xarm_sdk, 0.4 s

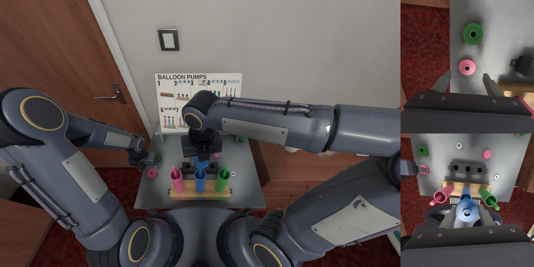R 281 -5 311, 0 0 -100, 17 -99 0, 51. L 363 257 77, 0 0 -100, 0 -100 0, 76. Base. Camera 48 1 743, 63 0 -78, 0 -100 0
right.set_servo_cartesian([280.8, -4.6, 311.1, 179.9, 0.2, 9.9])
right.set_gripper_position(393)
left.set_servo_cartesian([362.5, 257.1, 77.4, 179.7, 0.2, 0.2])
left.set_gripper_position(585)
base.move(0.0, 0.0, 0.0)

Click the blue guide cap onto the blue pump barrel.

right.set_servo_cartesian([275.8, 0.9, 297.1, 180.1, 0.2, 9.9])
right.set_gripper_position(315)
left.set_servo_cartesian([363.7, 257.4, 52.4, 179.8, -0.1, 0.2])
base.move(0.2, 0.0, 0.0)
